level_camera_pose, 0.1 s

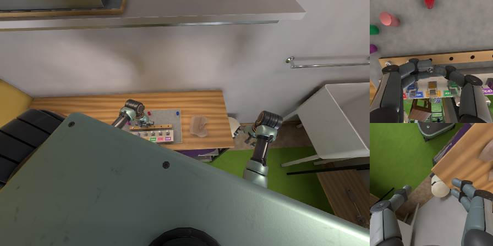R 342 702 234, 0 100 0, -76 0 65, 80, tips 0 -49 146, 12 48 146, -12 48 146. L -267 809 369, 0 100 0, 100 0 -8, 2, tips 0 12 129, 12 -7 130, -12 -8 130. Base. Head 22 64. Camera 865, 0 90 43, 100 0 0
R585676309500600500424500565080t500500500i500500500m500500500 L433702342500600500600500492002t500500500i500500500m500500500 B500500500 E500500

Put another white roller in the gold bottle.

R585676308500600500424500565080 L433695342500600500589500455000t500498499i500502499m500501499
